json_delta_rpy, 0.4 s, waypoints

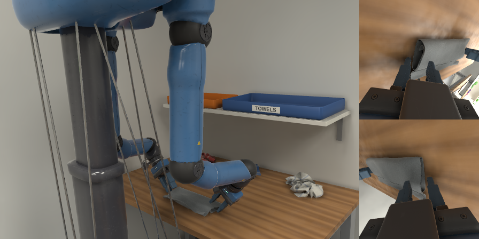R 340 -77 31, 0 61 -79, 0 -79 -61, 34. L 342 184 31, 0 -62 -78, 0 -78 62, 34. Camera -565 -805 623, 69 69 -20, 70 -71 -5

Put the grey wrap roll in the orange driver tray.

{"right": {"position": {"x": -11.4, "y": 15.0, "z": -1.6}, "rotation": {"roll": 1.8, "pitch": -0.1, "yaw": 0.0}, "grip": 0.36}, "left": {"position": {"x": -7.2, "y": -14.4, "z": -2.6}, "rotation": {"roll": 0.3, "pitch": -0.2, "yaw": 0.0}}}
